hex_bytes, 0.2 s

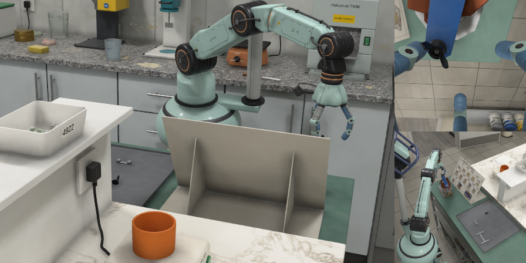R 384 562 1536, 0 100 0, 70 0 71, 87, tips 0 -50 146, 45 26 146, -45 26 147. Base. Camera 741, 1 35 94, 100 -3 0

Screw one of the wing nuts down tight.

8AD87B8058008008005E08007F47FF800800800800800800800800800
